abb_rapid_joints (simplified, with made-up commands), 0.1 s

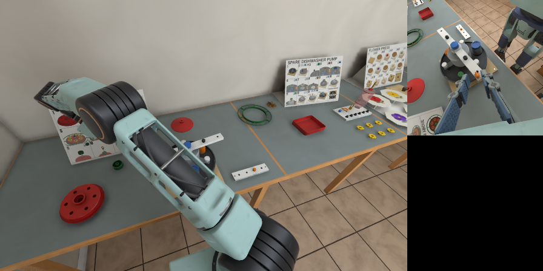R joints -35 57 4 53 -25 107 -33, 493 213 235, -25 -64 -73, -94 33 3, 31. Torso joints 439. Base. Camera -3 110 727, 67 -22 -71, -31 -95 0
MoveAbsJ [-34.9,57.4,3.5,53.1,-25.1,107.3,-32.8], v10, fine, tool0;
g_MoveTo 30.6;
Set_torso [438.6];
Set_base [0.0,0.0,0.0];

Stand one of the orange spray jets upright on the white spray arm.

MoveAbsJ [-37.2,56.6,3.5,57.6,-28.5,103.6,-34.1], v200, fine, tool0;
Set_base [-0.1,0.0,0.0];
